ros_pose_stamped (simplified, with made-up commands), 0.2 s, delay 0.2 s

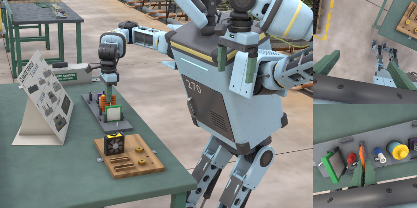R 341 -353 89, 0 0 -100, -16 -99 0, 4. L 282 367 402, 0 0 -100, 0 -100 0, 110. Base. Camera 1077 1249 754, -49 -79 -36, -86 51 4
right_pose: {position: {x: 0.3409, y: -0.3532, z: 0.0888}, orientation: {x: 0.997, y: -0.081, z: 0.000, w: 0.000}}
right_gripper: {position: 0.0040}
left_pose: {position: {x: 0.2816, y: 0.3675, z: 0.4023}, orientation: {x: -1.000, y: 0.001, z: 0.001, w: 0.002}}
left_gripper: {position: 0.1100}
base: {forward: 0.0000, left: 0.0000, turn_left: 0.000}

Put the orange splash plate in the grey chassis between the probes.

right_pose: {position: {x: 0.3408, y: -0.3531, z: 0.0792}, orientation: {x: 0.997, y: -0.081, z: 0.000, w: 0.000}}
right_gripper: {position: 0.0048}
base: {forward: 0.0000, left: -0.0001, turn_left: 0.000}
